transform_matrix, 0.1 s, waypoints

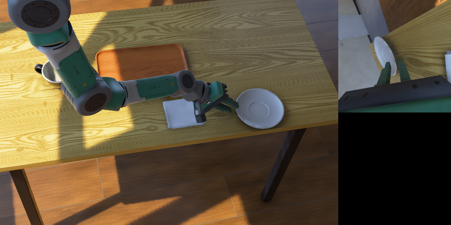R 520 118 35, 79 -7 -60, -60 5 -80, 21. Base. Camera 75 -807 1438, 14 55 -82, 98 -18 5
matrix: -0.088 -0.602 0.794 0.520 -0.996 0.053 -0.071 0.118 0.001 -0.797 -0.604 0.035; gripper: 0.021
base: 0.000 0.000 0.000

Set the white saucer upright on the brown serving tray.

matrix: -0.088 -0.611 0.786 0.541 -0.996 0.049 -0.073 0.117 0.006 -0.790 -0.613 0.026
